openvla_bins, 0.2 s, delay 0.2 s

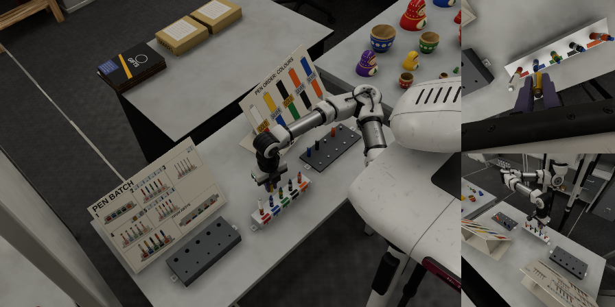R 137 113 1451, 13 62 77, 87 -45 21, 14. Base. Camera 1362, -13 -63 -77

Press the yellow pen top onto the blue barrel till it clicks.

128 128 128 128 128 128 1 128 128 128
